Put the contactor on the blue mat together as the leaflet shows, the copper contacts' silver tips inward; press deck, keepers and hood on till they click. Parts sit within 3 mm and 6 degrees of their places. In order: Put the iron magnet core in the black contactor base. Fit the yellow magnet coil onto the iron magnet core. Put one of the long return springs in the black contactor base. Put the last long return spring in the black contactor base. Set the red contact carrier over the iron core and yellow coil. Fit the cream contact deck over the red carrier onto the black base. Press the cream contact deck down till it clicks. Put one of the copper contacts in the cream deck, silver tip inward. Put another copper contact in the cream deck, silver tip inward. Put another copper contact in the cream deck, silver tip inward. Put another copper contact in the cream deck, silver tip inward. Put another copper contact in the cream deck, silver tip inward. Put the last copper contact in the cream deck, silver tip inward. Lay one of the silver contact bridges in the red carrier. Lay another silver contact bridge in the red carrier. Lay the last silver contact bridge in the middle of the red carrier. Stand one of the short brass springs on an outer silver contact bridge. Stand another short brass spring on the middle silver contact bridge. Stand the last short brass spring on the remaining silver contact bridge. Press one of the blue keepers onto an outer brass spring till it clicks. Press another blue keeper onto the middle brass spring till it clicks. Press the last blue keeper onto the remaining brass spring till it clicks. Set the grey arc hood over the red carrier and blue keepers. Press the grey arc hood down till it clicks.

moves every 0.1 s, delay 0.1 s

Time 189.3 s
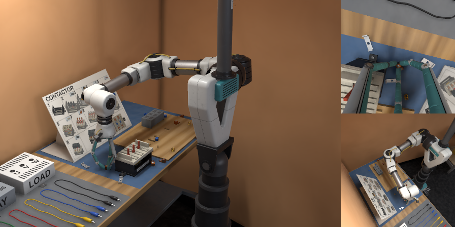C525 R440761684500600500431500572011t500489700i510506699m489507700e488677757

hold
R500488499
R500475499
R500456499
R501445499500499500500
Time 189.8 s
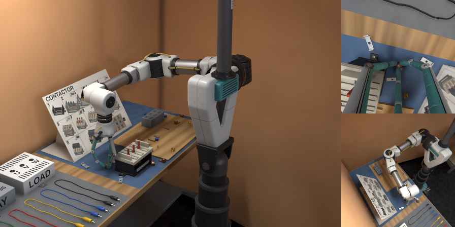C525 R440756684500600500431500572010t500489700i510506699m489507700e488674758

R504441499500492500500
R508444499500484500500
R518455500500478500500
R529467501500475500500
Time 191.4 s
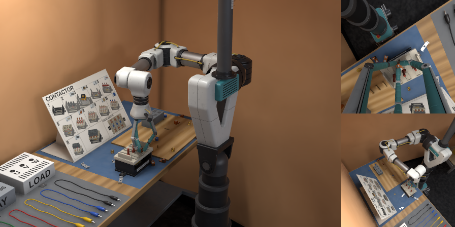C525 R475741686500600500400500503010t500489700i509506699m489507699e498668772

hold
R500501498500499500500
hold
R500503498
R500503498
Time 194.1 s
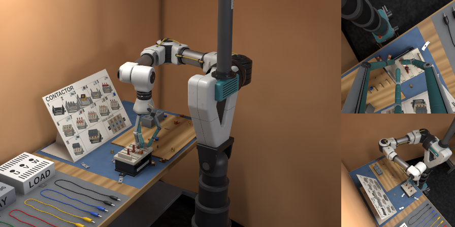C525 R479736689500600499400500504022t500482700i515509699m485509699e500665774

R547513525501504500500e534505531
R543521522501504500500e532510527
R534526517500505499500
R522529510500505499500
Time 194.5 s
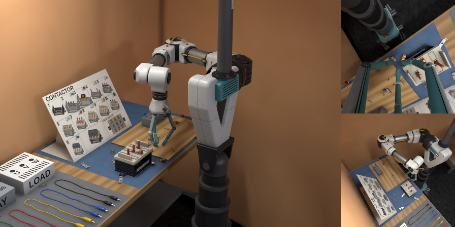C525 R494741697499600500400499509022t500482700i515509699m485508699e510667783

R512526505500504499500
R505518501
hold
hold
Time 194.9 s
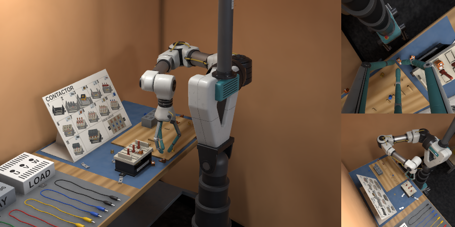C525 R499749700500600499401500513022t500482700i515509699m485508699e515672786

hold
hold
R499506499
R498513498501499500500
R498519498
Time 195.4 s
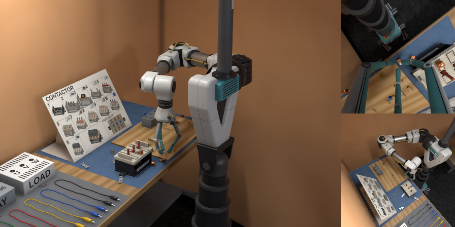C525 R498751700500600500401500513022t500482700i515509699m485508699e515673786

R499521498
R500519499
R501515499
R501510499
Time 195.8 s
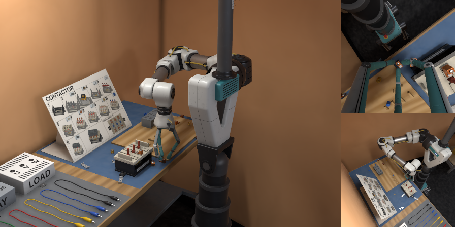C525 R498758700500600500401500513022t500482700i515509699m485508699e515678786

R500507499
hold
hold
hold
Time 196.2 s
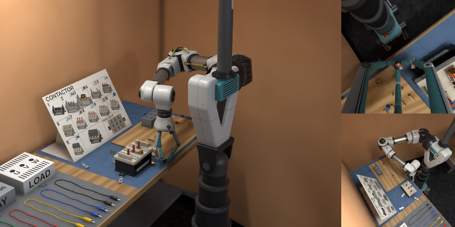C525 R498760700500600500401500513022t500482700i515509699m485508699e515679786

Rt500504499i498499500m502499500
Rt500506499i496498500m504498500
Rt500505500i496498500
Rt500504500i496498500m504498500
Rt500499500i496497500m499500500
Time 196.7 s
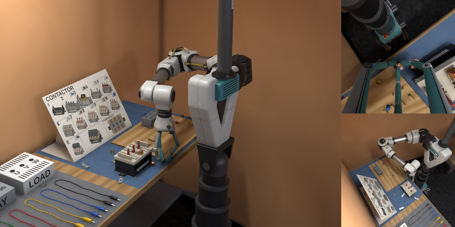C525 R498760700500600500401500513014t500487700i512507699m488507699e515679786

Rt500503499i496497499m504497499
Rt500506498i493496497m508495497
hold
Rt500507498i494496497m508495497
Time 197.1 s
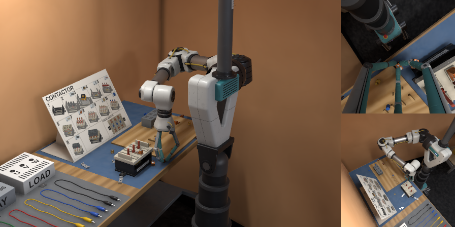C525 R498760700500600500401500513010t500488699i509505699m489507699e515679786

hold
Rt500506498
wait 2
R501487498
R500473498
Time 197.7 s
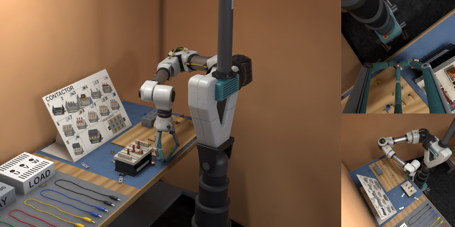C525 R498760700500600500401500513010t500489699i508505699m489507699e515679786

R499455498500499501500
R498444498500498500500
R491443496500497500500
R482450493
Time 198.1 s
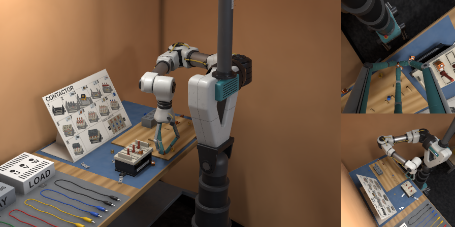C525 R498748700500600500401500512010t500489699i509505699m489507699e514672786

R469464489500497500500
R460478487500497500500
R459493487500497500500i495497498m508494497
R464506489501497500500
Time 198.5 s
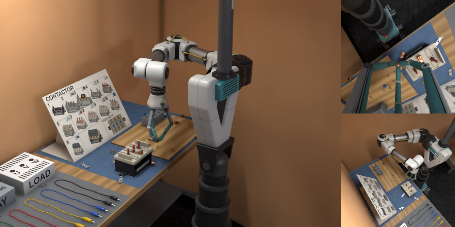C525 R487734696500600500400500508010t500489699i509505699m489507699e507664781

R477517492
R488522495e496510497
R497518497e501508501
hold
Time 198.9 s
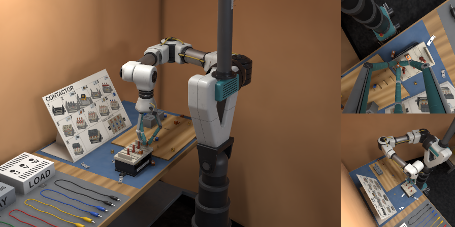C525 R479739694500600501400500506010t500489699i509505699m489507699e504666778

hold
R500500499500500500500
R500499499
hold
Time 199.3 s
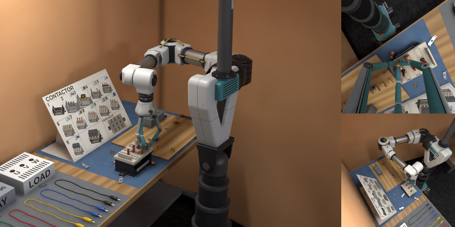C525 R479741694500600500400500506010t500489699i509505699m489507699e504667778

hold
R500500499
R500501499
R500503499
R500504499
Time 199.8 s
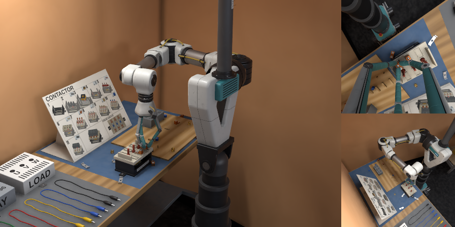C525 R479741694500600500400500506010t500489699i509505699m489507699e504667778

R500505499
R501504499
hold
hold
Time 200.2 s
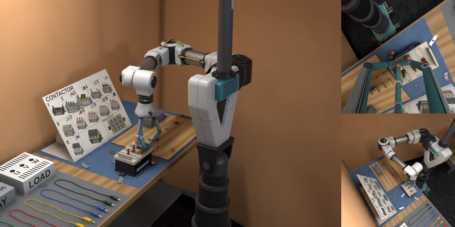C525 R479743694500600500400500506010t500489699i509505699m490506699e505668779

Ri495498499
hold
hold
R500500498
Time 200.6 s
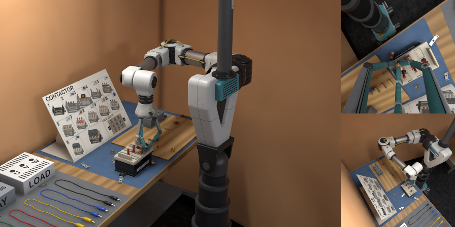C525 R479743694500600500400500506010t500489699i509505699m490507699e505668779

R501500498
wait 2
Rt500503499i497499499m504497498
Rt500499500i500499500m500499500
Ri501500500m499500500
Rt500498500i502501500m499500500
Rt500498500i502501500m498501500
R500500499t500498500i502501500
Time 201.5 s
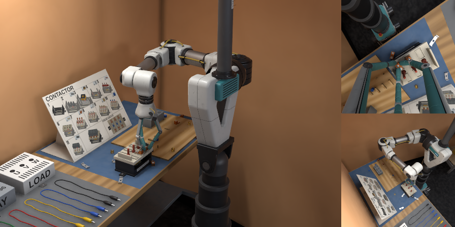C525 R479743694500600500400500506013t500487699i510506699m488508700e504668778

hold
Rt500499500i502501500
R500494498t500497500i503502500m499500500
R500484498
R501480498501508501500m499500500
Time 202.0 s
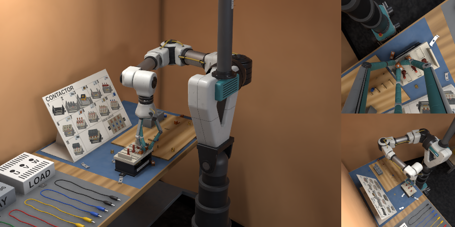C525 R479742694500600500400500506020t500484699i514508699m486509700e504667778

R502483497503521502500
R503490497504533503500
R504494495505539504500
R505496495505541505500
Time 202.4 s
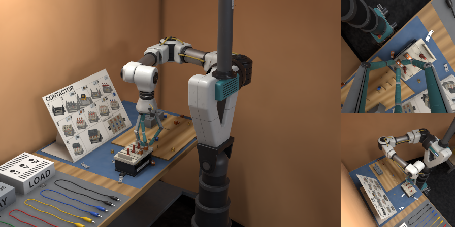C525 R480737694498600503405497530021t500483699i515509699m485509700e502664776

R506496494505542506500
R506497494504542507500
R507498493504542508500
R509499493503542509500
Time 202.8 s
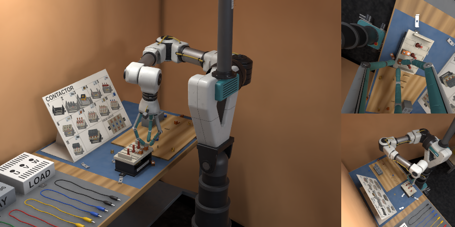C525 R481736693495599510426490567021t500483699i515509699m485509700e499662773

R510500492503542509500
R509501493503541510500
R509501493502541510500e487485481
R508502493502541511500e487478480
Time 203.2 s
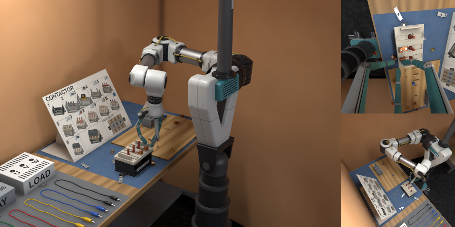C525 R484736692491598517468481593021t500483699i515509699m485509700e494661767

R507502493501541512500e488481480
R507503494501541512500e489491482
R507505494501540513500e488487480
R506506495501540514500e488483479
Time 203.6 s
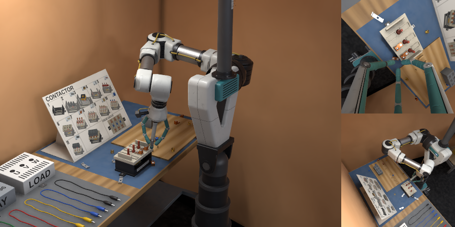C525 R486737690487596524523479595021t500483699i515509699m485509700e489654759

R504506495500540515500e489487478
R504507496500540516500
R503508497499540516500e490501482
R503516497499534514500e491495479
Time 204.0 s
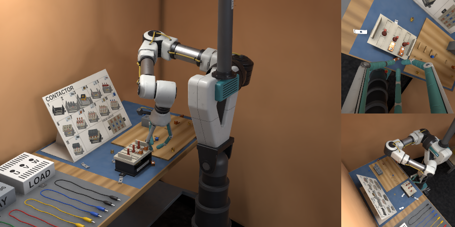C525 R488739689484594531562485577021t500483699i515509699m485509700e486651752

R502529497499524510500e491499481
R501537498500513506500
R501540498
R499529499
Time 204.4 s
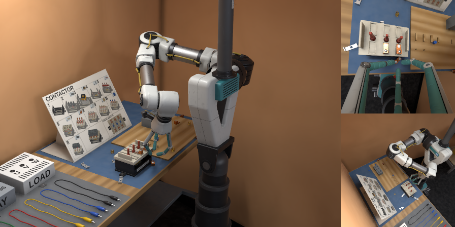C525 R488748689482592535584496554021t500483699i515509699m485509700e482652745

R500517499
R501506499
R501501499
hold
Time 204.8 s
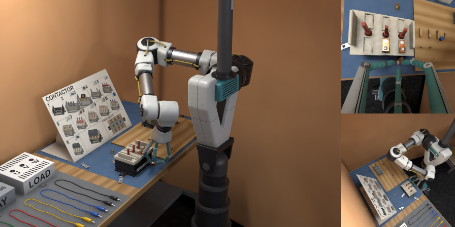C525 R488755689482592535585497552021t500483699i515509699m485509700e481656743

hold
R499502499
R499505501500500499500
R498508502
R498509502
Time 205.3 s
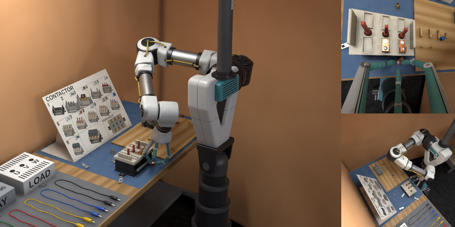C525 R488757690482592535585496552021t500483699i515509699m485509700e481657744

R498508502
R499506501
hold
hold
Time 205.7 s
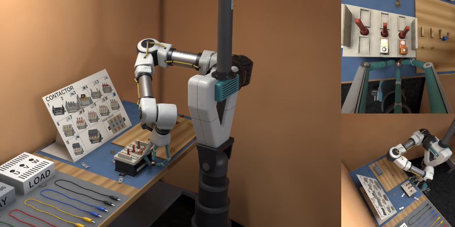C525 R487759691483592535585496552021t500483699i515509699m485509700e481658745

R500500499
Rt500504500i496497500m504497500
hold
Rt500504500i496497500m505497500
Rt500504500i495498500m505497500
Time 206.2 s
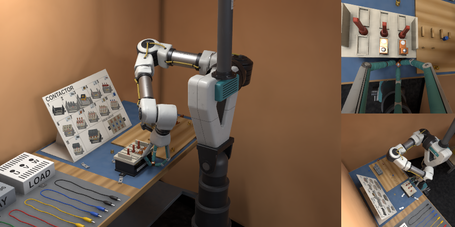C525 R487760691483592535585496552015t500486699i512507700m488507700e481659745

Rt500503499i495497498m505497498
Rt500505498i492495496m508496496
hold
Ri493496497
